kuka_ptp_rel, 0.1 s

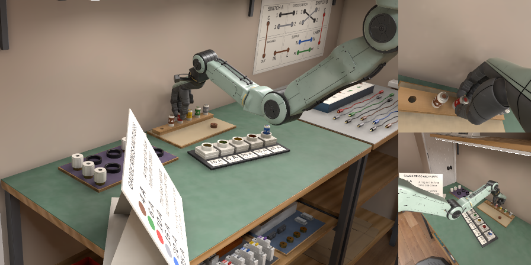R joints 17 39 66 -10 -70 17, 792 -230 60, 0 0 -100, 84 -55 0, 13, tips 20 40 149, 31 72 150, 8 71 150, -13 49 73. Torso joints 664. Base. Camera -130 1282 723, 45 -81 -38, -86 -51 8

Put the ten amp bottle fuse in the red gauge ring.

PTP_REL {A1 0.00, A2 0.20, A3 0.84, A4 0.06, A5 -1.02, A6 -0.19}
GRIP(0.0)
SET_ring({ring_x 0.0, ring_y 0.0, ring_z -1.0})
